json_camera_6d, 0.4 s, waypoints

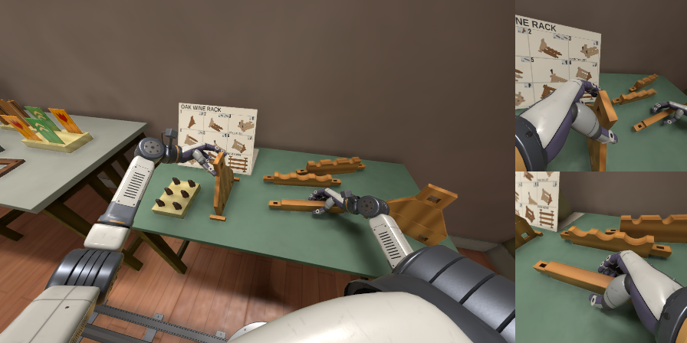R 237 143 728, -64 54 54, 2 -69 72, 50, tips 15 14 124, 21 79 125, 4 79 125, -12 80 122, -27 82 109. L -149 -31 648, 77 55 34, -17 69 -71, 92, tips 15 7 124, 24 -100 125, 6 -101 125, -10 -40 66, -21 -39 59. Base. Head -23 44. Camera 1420, 0 -72 -69
{"right": {"position": [0.237, 0.143, 0.728], "rotation": [-0.767, -0.475, -0.431, 0.024, -0.693, 0.721], "gripper": 0.050, "thumb": [0.015, 0.014, 0.124], "index": [0.021, 0.079, 0.125], "middle": [0.004, 0.079, 0.125], "ring": [-0.012, 0.080, 0.122], "little": [-0.027, 0.082, 0.109]}, "left": {"position": [-0.149, -0.031, 0.648], "rotation": [0.618, -0.483, -0.620, -0.174, 0.685, -0.707], "gripper": 0.092, "thumb": [0.015, 0.007, 0.124], "index": [0.024, -0.100, 0.125], "middle": [0.006, -0.101, 0.125], "ring": [-0.010, -0.040, 0.066], "little": [-0.021, -0.039, 0.059]}, "base": [0.000, 0.000, 0.000], "head": [-0.394, 0.768]}

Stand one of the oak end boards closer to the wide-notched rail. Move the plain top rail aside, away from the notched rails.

{"right": {"position": [0.237, 0.143, 0.727], "rotation": [-0.767, -0.475, -0.431, 0.024, -0.693, 0.721], "gripper": 0.038, "thumb": [0.015, 0.021, 0.124], "index": [0.021, 0.072, 0.125], "middle": [0.004, 0.072, 0.125], "ring": [-0.012, 0.073, 0.122], "little": [-0.027, 0.074, 0.109]}, "left": {"position": [-0.149, -0.032, 0.648], "rotation": [0.617, -0.488, -0.617, -0.167, 0.686, -0.709], "gripper": 0.078, "thumb": [0.015, -0.001, 0.124], "index": [0.024, -0.092, 0.125], "middle": [0.006, -0.093, 0.125], "ring": [-0.010, -0.040, 0.066], "little": [-0.021, -0.039, 0.060]}, "base": [0.000, 0.000, 0.000], "head": [-0.394, 0.768]}
